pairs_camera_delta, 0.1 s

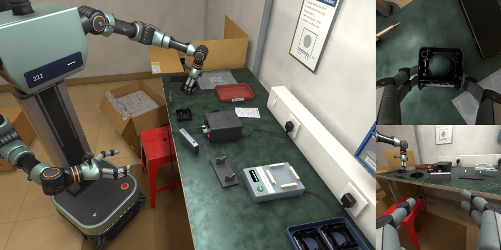R -255 137 916, 80 -21 56, 58 51 -63, 90, tips 0 -54 145, 12 53 147, -12 53 147. L 18 -231 1453, -23 67 71, 45 -57 69, 77, tips 0 50 145, 12 -44 147, -12 -43 147. Camera 773, -1 -77 -64

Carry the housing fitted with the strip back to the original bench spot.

R: position x=+0 y=+0 z=+0 grip=+1 thumb thumb_x=+0 thumb_y=-1 thumb_z=+0 index index_x=+0 index_y=+0 index_z=+0 middle middle_x=+0 middle_y=+1 middle_z=+0 | L: position x=+1 y=-10 z=-8 grip=+5 thumb thumb_x=+0 thumb_y=+3 thumb_z=+0 index index_x=+0 index_y=-3 index_z=+0 middle middle_x=+0 middle_y=-3 middle_z=+0
